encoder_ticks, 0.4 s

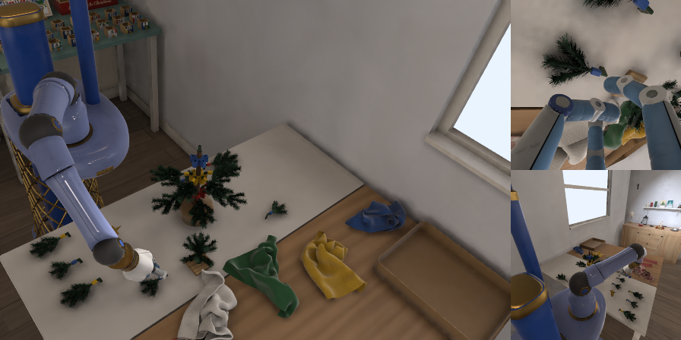R joints 32 69 30 72 -1 52 -108, 605 -18 67, -1 49 -87, -1 87 49, 22, tips 0 19 123, 17 9 147, -17 9 147. Torso joints 575. Base. Camera 1255 -392 1211, -48 55 -68, 66 74 13
2410,2831,2395,2872,2041,2641,823,22,0,19,123,17,9,147,-17,9,147,575,0,0,2048

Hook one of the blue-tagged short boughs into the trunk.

2385,2885,2394,2832,2019,2645,786,22,0,19,123,16,9,147,-17,9,147,575,0,0,2048
